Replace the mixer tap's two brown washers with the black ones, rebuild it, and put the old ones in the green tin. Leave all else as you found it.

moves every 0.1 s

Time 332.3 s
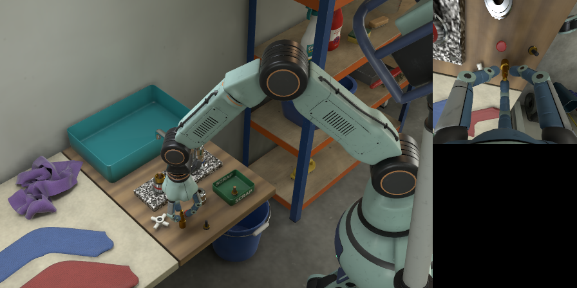C543 R480792497499600500549501413023t500480647i517509647m483509647e541668488

R499470503
R493469513
R486474525
R480480536
R478486542
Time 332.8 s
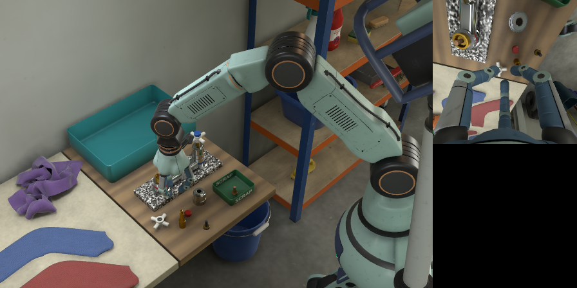C543 R473778509499600500549501413024t500480647i518510647m483510647e544665491

R477491543
R477496542
R479502538
R484509529
R491516516
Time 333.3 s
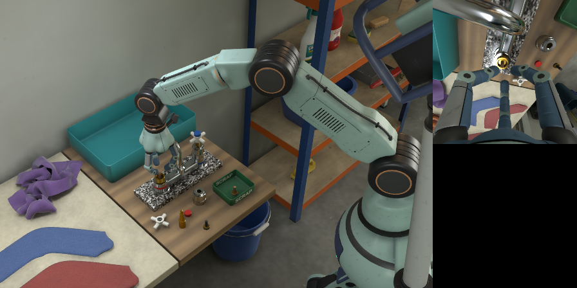C543 R463779528500600500549500413024t500480647i518510647m483510647e538676501

R497521506
R500519501
R500514500
hold
R500502499
